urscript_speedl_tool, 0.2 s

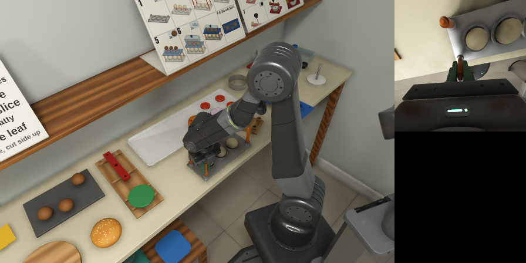R -14 874 684, 0 100 0, 83 0 56, 12. Base. Camera 935, -4 70 71, 100 5 0

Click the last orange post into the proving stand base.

speedl(in_tool([0.000, 0.000, 0.005, 0.01, -0.02, 0.00]), a=5)
rq_move(177)
set_base([0.000, 0.000, 0.00])
